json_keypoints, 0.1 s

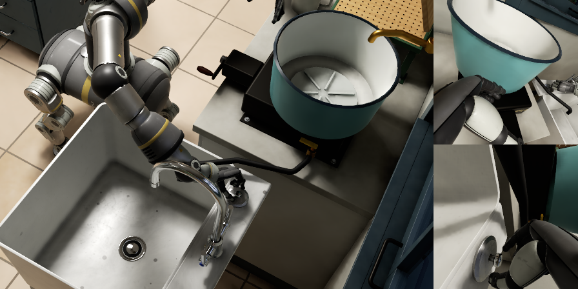R 766 -417 340, 70 -10 -71, 14 99 0, 23, tips 12 14 104, 13 63 105, 5 37 62, -8 34 55, -18 33 50. L 578 60 569, -21 -84 -50, -94 3 35, 81, tips 13 10 103, 18 -89 104, 3 -89 105, -11 -90 102, -24 -88 86. Camera 992 -1265 1896, -19 52 -84, 88 47 9
{"right": {"points": [682.1, -405.1, 425.1, 763.0, -438.7, 340.2, 769.2, -395.9, 340.2], "thumb": [12.4, 13.8, 104.4], "index": [12.9, 62.6, 105.0], "middle": [5.3, 36.7, 61.9], "ring": [-8.3, 33.6, 55.1], "little": [-17.9, 32.9, 49.5]}, "left": {"points": [603.4, 160.4, 628.8, 530.7, 61.3, 586.2, 624.9, 58.4, 550.9], "thumb": [12.6, 10.3, 103.3], "index": [17.8, -89.0, 104.3], "middle": [3.3, -89.5, 105.3], "ring": [-10.6, -90.1, 102.1], "little": [-23.6, -87.9, 85.7]}}

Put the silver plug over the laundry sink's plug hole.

{"right": {"points": [682.7, -405.7, 423.0, 763.6, -439.9, 338.2, 770.0, -396.3, 338.2], "thumb": [12.7, 13.9, 104.2], "index": [12.9, 64.3, 104.7], "middle": [5.3, 36.7, 62.9], "ring": [-8.3, 33.7, 54.9], "little": [-17.9, 33.2, 50.2]}, "left": {"points": [603.7, 160.4, 628.4, 530.9, 61.2, 585.9, 625.0, 58.4, 550.5]}}
